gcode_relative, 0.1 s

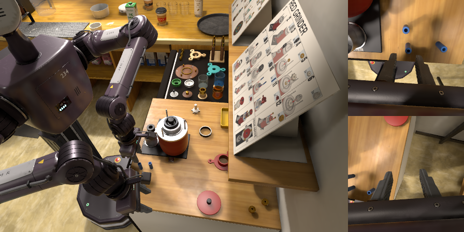R 563 -193 197, 32 20 -93, 53 -85 0, 47. L 408 -29 101, 3 1 -100, 24 -97 0, 33. Base. Camera 778 -349 856, -32 57 -76, 91 41 -7

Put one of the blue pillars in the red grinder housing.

T2 G91 G1 X-0.2 Y-1.5 Z-9.1 A0.1 B0.5 C0.3 S32.6
